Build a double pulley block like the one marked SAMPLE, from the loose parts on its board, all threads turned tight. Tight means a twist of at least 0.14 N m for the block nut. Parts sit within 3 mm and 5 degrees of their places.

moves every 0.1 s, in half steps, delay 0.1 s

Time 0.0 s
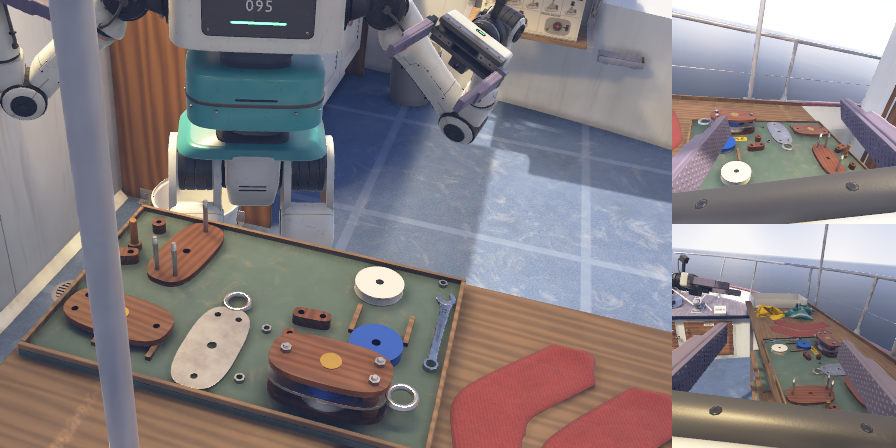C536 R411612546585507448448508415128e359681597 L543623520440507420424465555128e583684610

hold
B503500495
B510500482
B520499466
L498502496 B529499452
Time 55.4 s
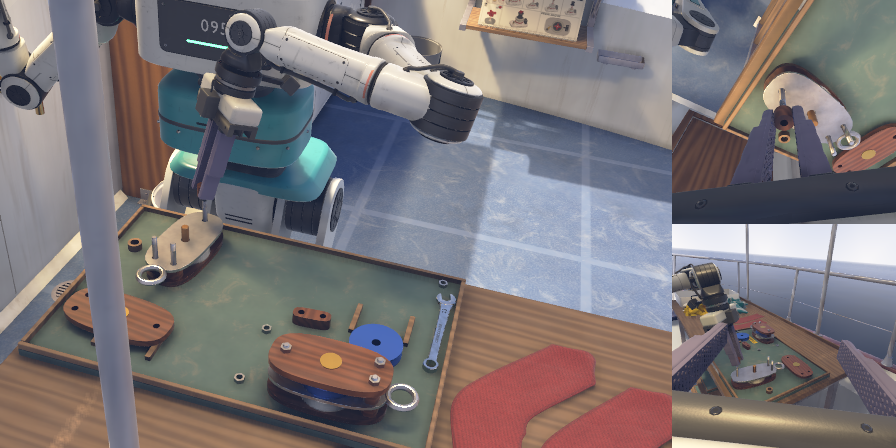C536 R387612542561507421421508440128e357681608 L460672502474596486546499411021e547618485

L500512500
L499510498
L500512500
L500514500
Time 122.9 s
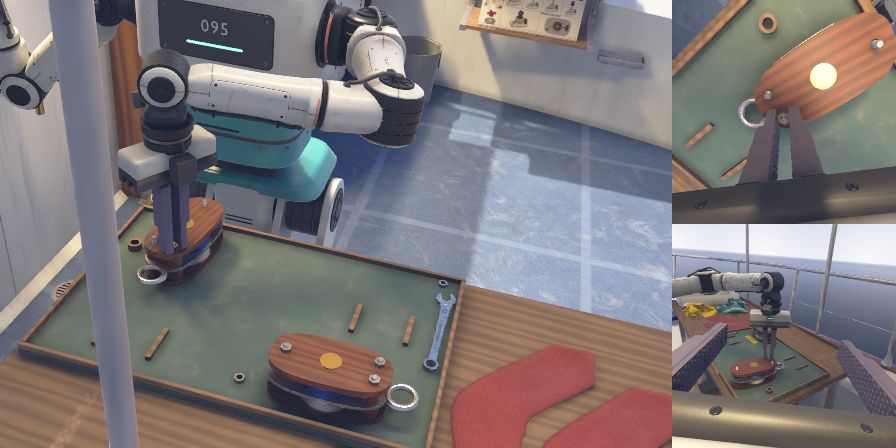C536 R387612542561507421421508440128e357681608 L453676473500600500585500552012e527619481

L500508500500590500500
L500510500500558500500
L500510500500536500500
L500510500502530499500
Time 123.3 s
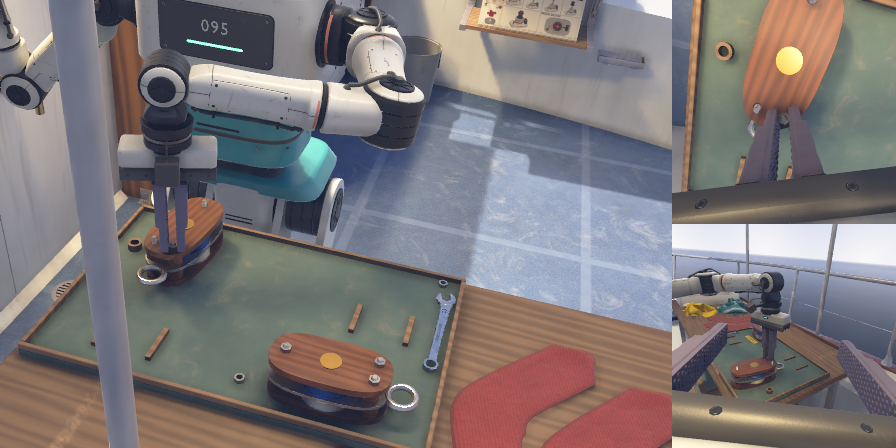C536 R387612543561507421421508440128e357681608 L453676473500600500600500506012e527620481

L500510500502532499500
L500510500500532500500
L500510500500530500500
L500510500500532500500
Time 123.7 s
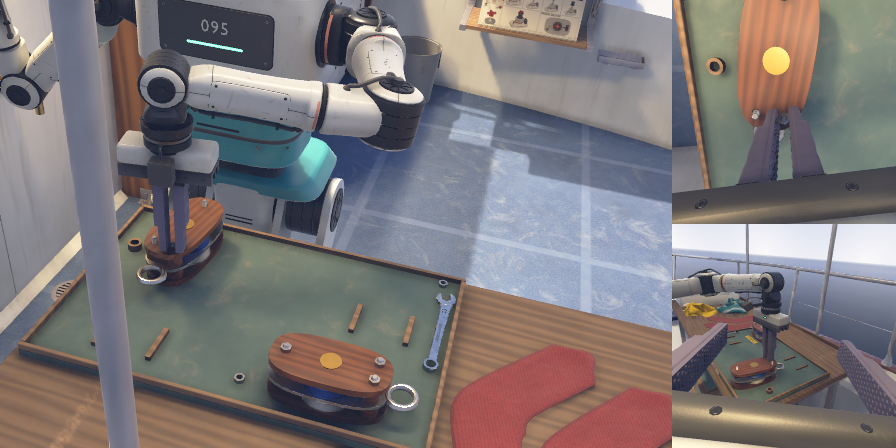C536 R387612543561507421421508440128e357681608 L453676473500600500599500484012e527620481

L501510502500526500500
hold
hold
hold
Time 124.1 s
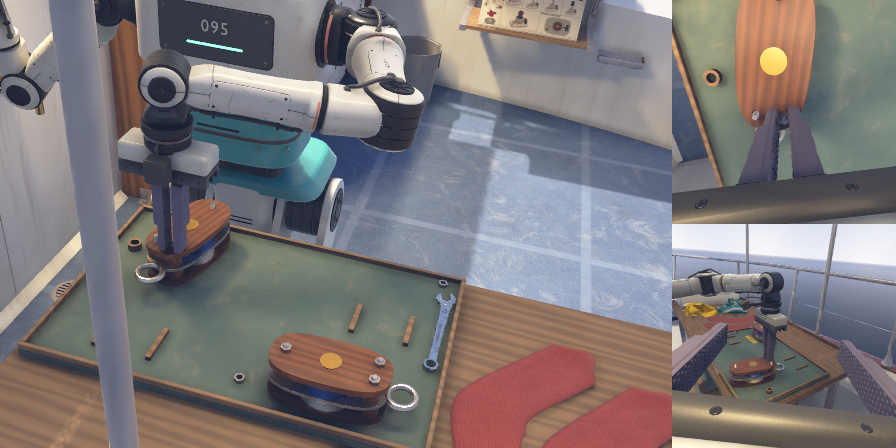C536 R387612543561507421421508440128e357681608 L453676473499600500596500473012e527620481

L500504500
L500500500501502497510
L500500500502502499507
L500500500500500500500
hold
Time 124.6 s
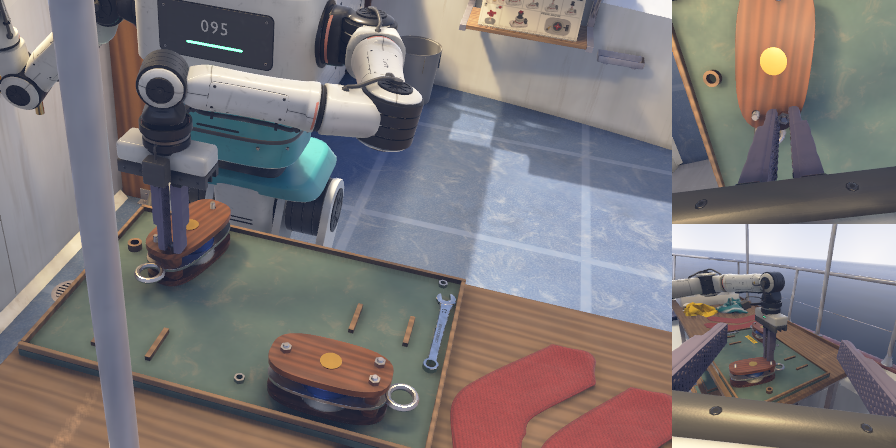C536 R387612542561507421421508440128e357681608 L453676473500600500596500473019e527620481

L500500500500494500500
L500498500500456500500
L500496500500414500500
L500496500500394500500
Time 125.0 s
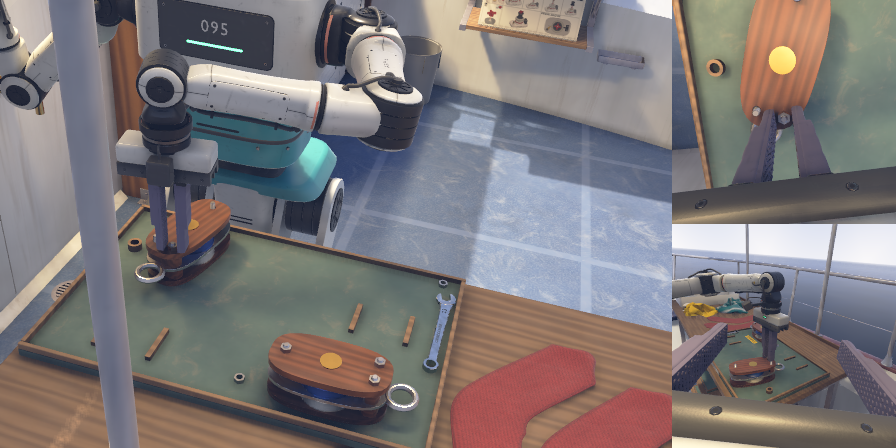C536 R387612542561507421421508440128e357681608 L453676473500600500600500506019e527620481

L500496500500392500500e503488501
L500496500500392500500
L502494499498398501509
L503482497500434500500
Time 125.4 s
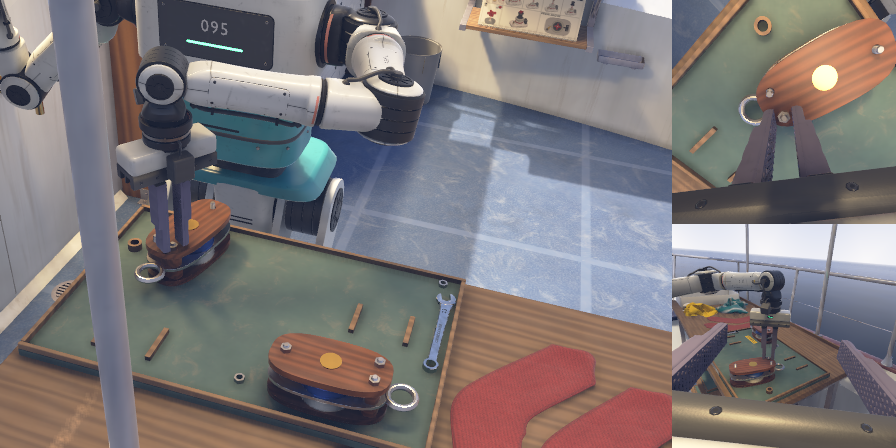C536 R387612542561507421421508440128e357681608 L453675473500600500564500577019e527617481

L508470488500472500500
L520478465500480500500
L532492443500472500500
L539502433500466500500
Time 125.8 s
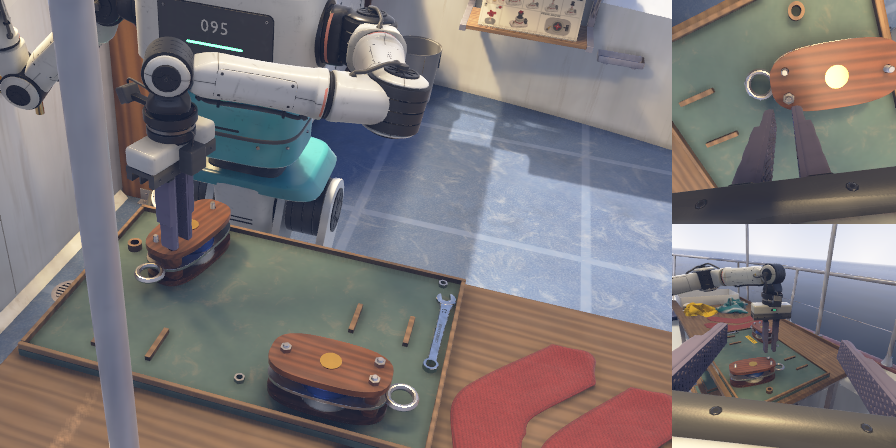C536 R387612542561507421421508440128e357681608 L457670466500600500545500589028e530615482

L540506431500464500500
L540510431500466500500
L540512431498466501500
L541514433497466499500
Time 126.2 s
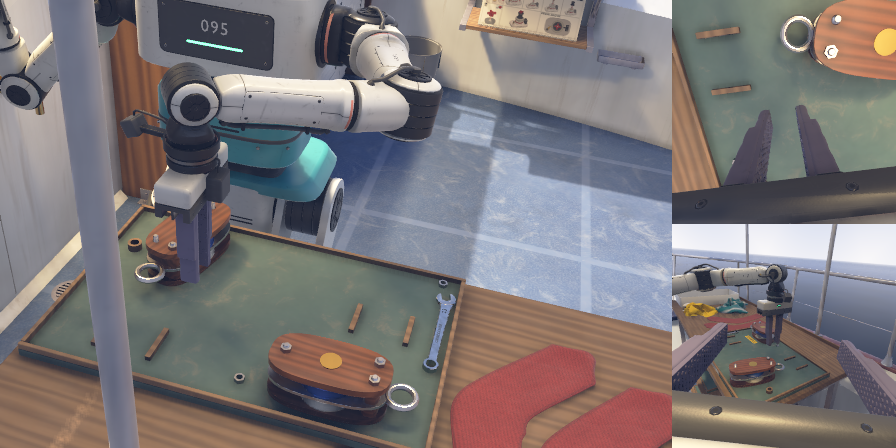C536 R387612542561507421421508440128e357681608 L466672450500600500519500598028e534617482

L541514433499466498500
L538514432500466500500
L538516432498464501500
L539516433497466499500
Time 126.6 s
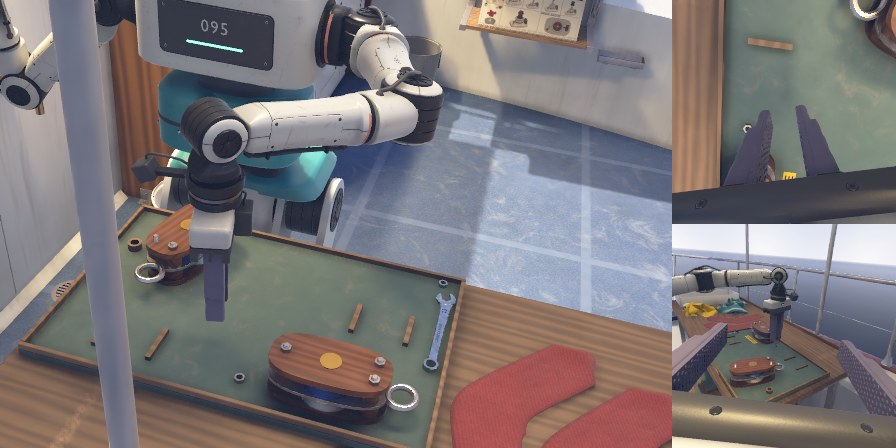C536 R387612542561507421421508440128e357681608 L475676435500600501492499600028e533618482

L535514439499468498500
L527510451499476498500
L520508465497484499500
L510504483498490501500
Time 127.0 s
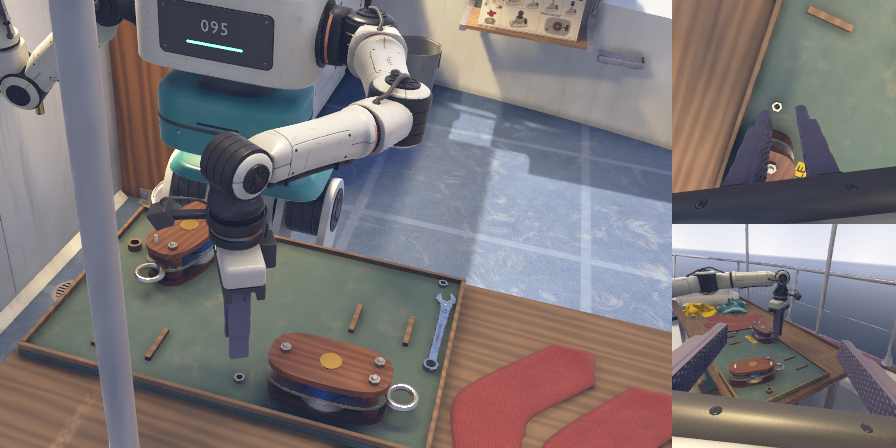C536 R387612542561507421421508440128e357681608 L482678424500600501473500596028e529619481

hold
hold
hold
L499520498
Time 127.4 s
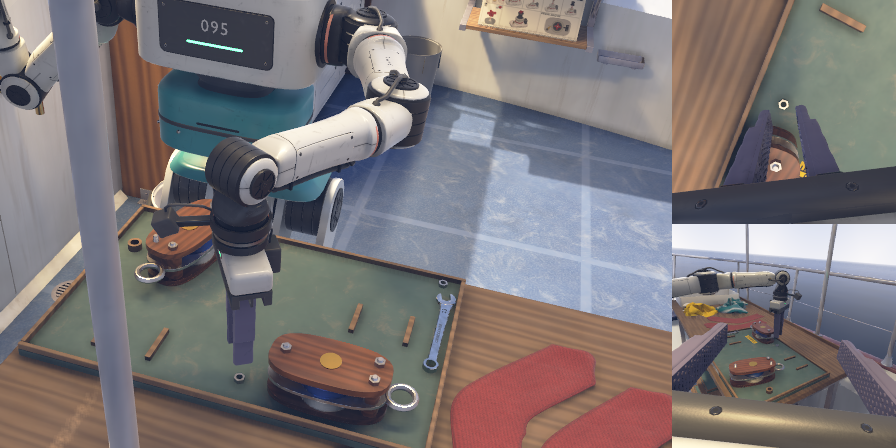C536 R387612542561507421421508440128e357681608 L482678424500600500471500596028e529619481

L499540498
L500552500
L500550500
L500540500
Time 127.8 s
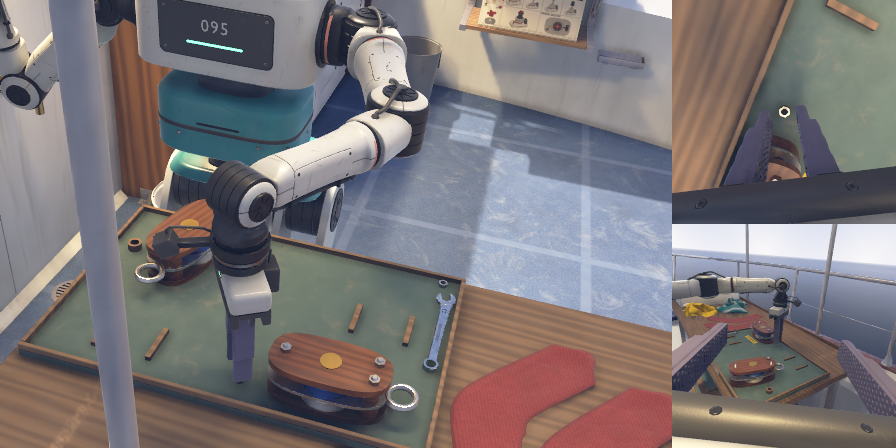C536 R387612542561507421421508440128e357681608 L482688423500600501471500596028e530624481

L500526500
L501514502
hold
hold
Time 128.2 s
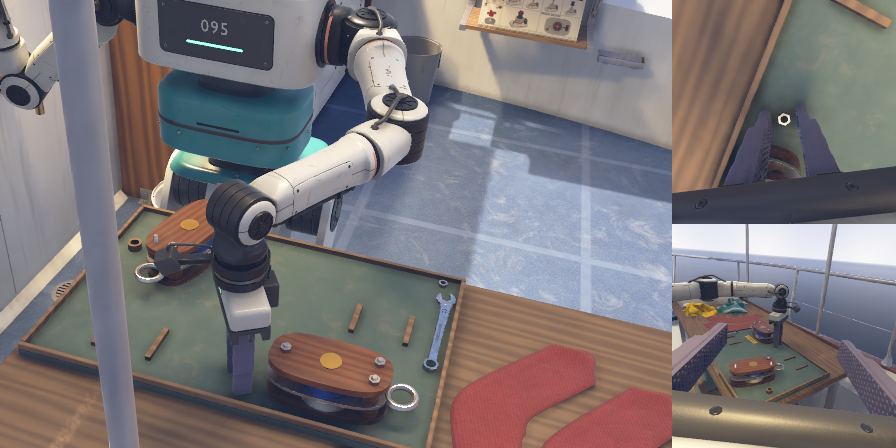C536 R387612542561507421421508440128e357681608 L482692424500600500471500596028e530625481

L500502500500500500478
hold
hold
hold
hold
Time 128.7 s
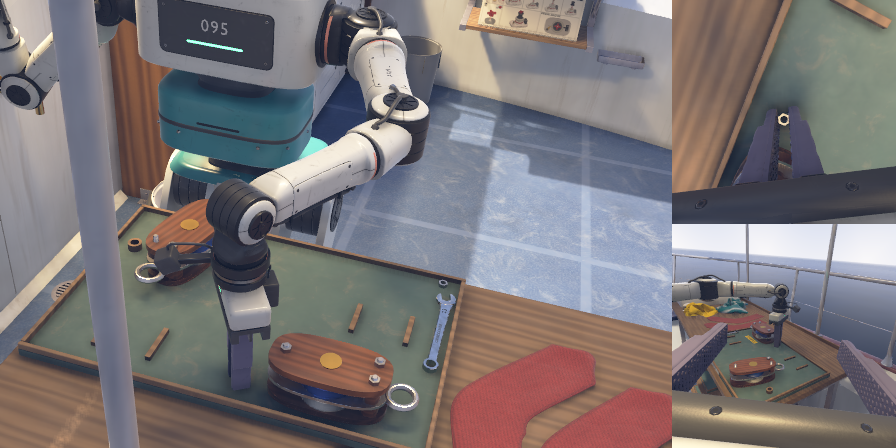C536 R387612542561507421421508440128e357681608 L482692424500600500471500596012e530625481

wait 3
L498484505500496500500
L496468517500494500500
L490462543500490500500
L484464570500484500500
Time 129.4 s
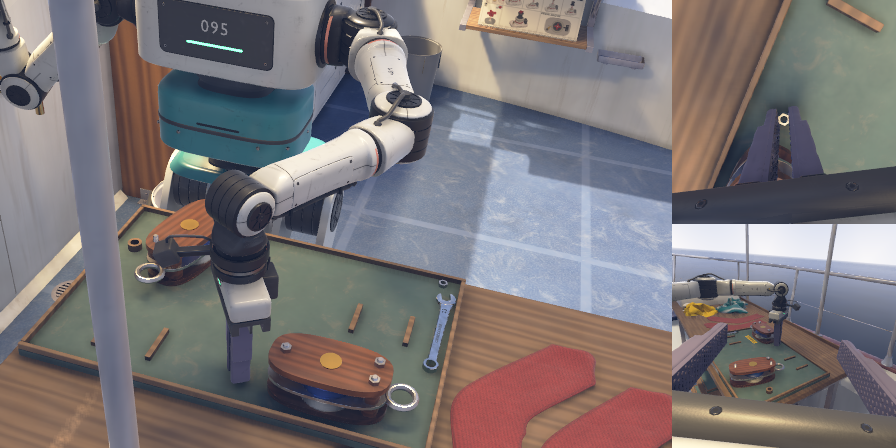C536 R387612542561507421421508440128e357681608 L482687427500600500468500595012e534623482

L480466587500480500500
L480468596502480499500
L479470598503480501500
L478472596503478501500e520478507
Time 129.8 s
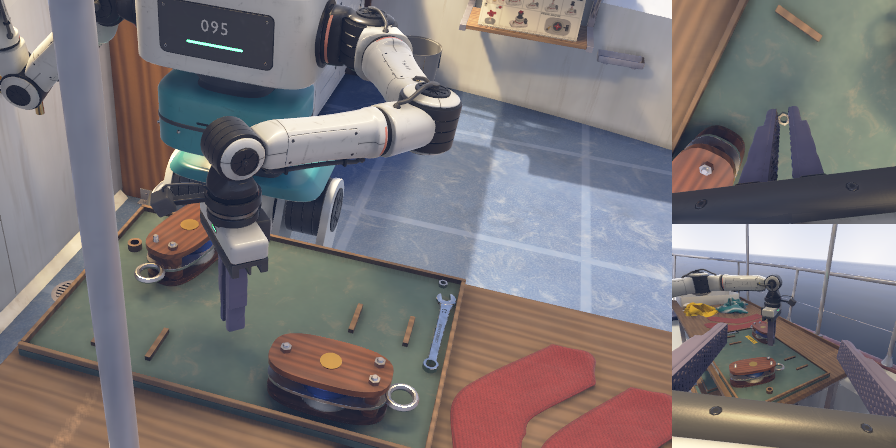C536 R387612542561507421421508440128e357681608 L477680446500600499455501589012e543620484

L478472596502478499500e510478504
L477474599502478499500
L477474599503480501500
L477476599503480501500
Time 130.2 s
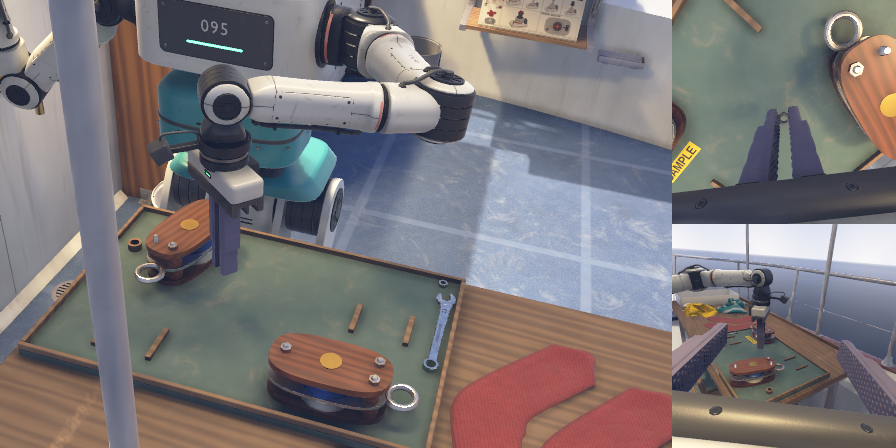C536 R387612542561507421421508440128e357681608 L472674468500600499441501580012e545616484

L477476599502478499500
L476476597502480499500
L478478590503482501500
L482480580503482501500
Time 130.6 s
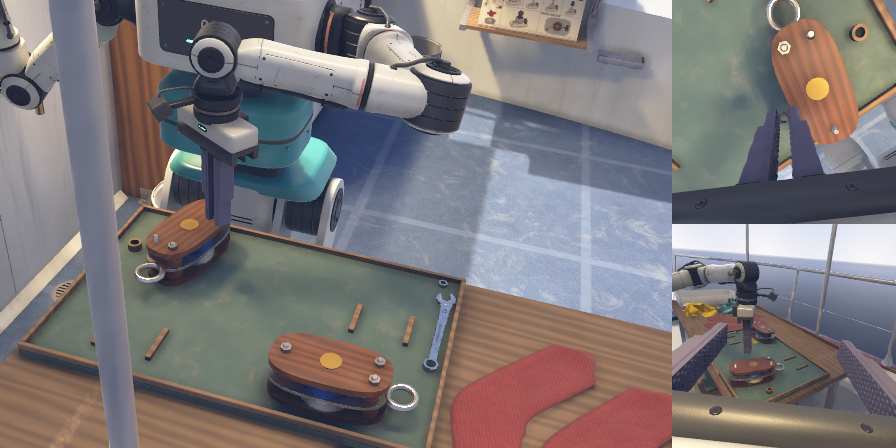C536 R387612542561507421421508440128e357681608 L467669489500600499429501570012e540612484

L487486560502486499500
L489490541502492499500
L494496522
hold
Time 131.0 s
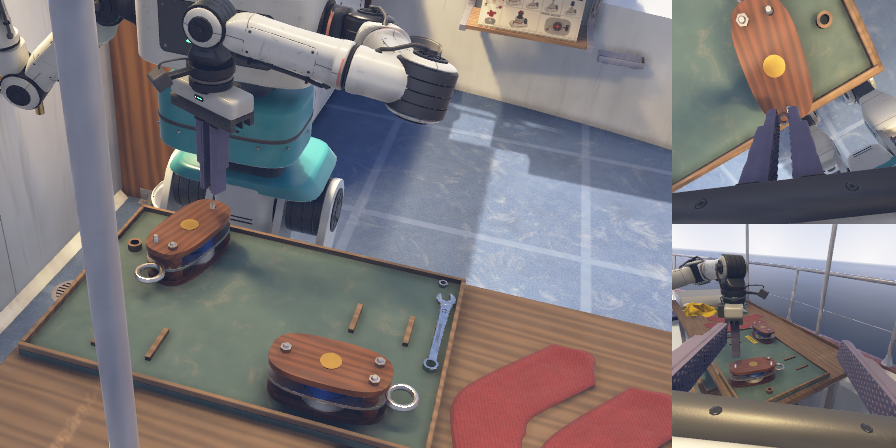C536 R387612542561507421421508440128e357681608 L464666501501600500423501564012e536610483

hold
hold
L500510500
L500518500
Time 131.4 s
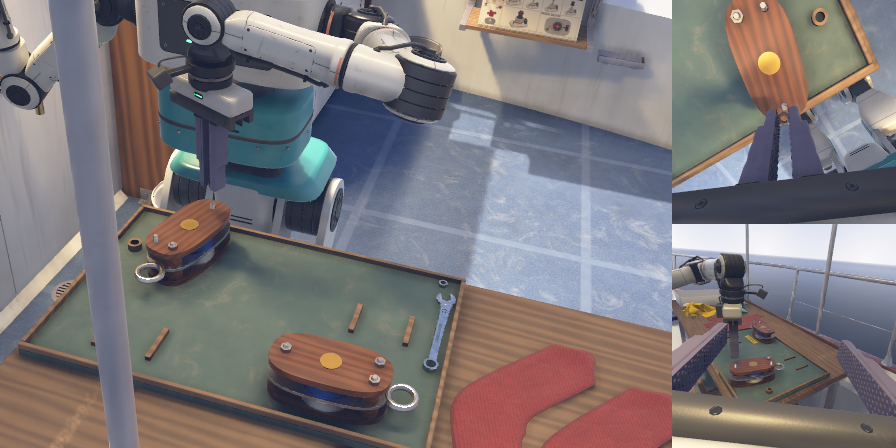C536 R387612542561507421421508440128e357681608 L464666501500600500423500564012e536610483

L499522498
L500522500
L500520500
L500516500
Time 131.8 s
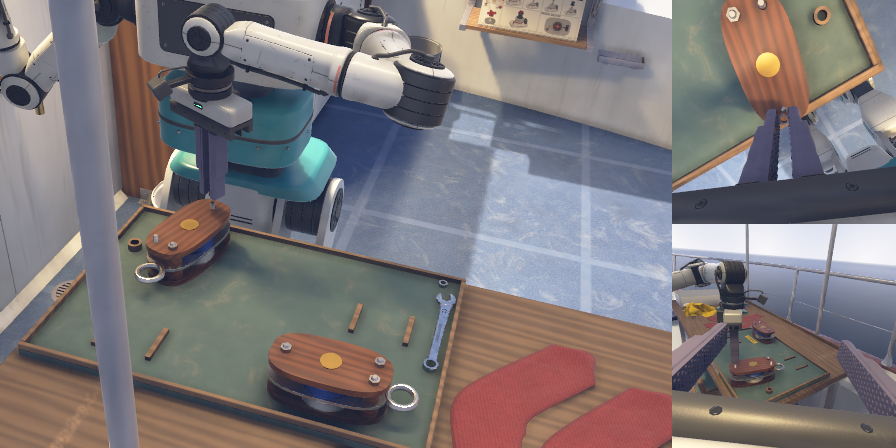C536 R387612542561507421421508440128e357681608 L464671501500600500423500564012e536613483

L500512500
L500510500500494500500
L500506500498472501500e507492501
L500504500498448501500
